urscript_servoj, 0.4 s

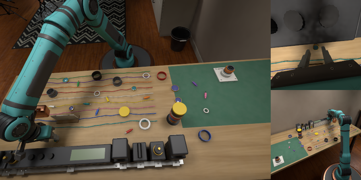R joints 19 25 83 0 72 150, 846 -275 803, 0 1 -100, 18 -98 -1, 38. Base. Camera 961 160 1432, -52 -5 -85, -2 100 -5
servoj([0.3381, 0.4389, 1.4484, 0.0068, 1.2520, 2.6153])
rq_move(166)
set_base([0.000, 0.000, 0.0000])

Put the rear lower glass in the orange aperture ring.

servoj([0.3379, 0.4500, 1.4806, 0.0064, 1.2086, 2.6154])
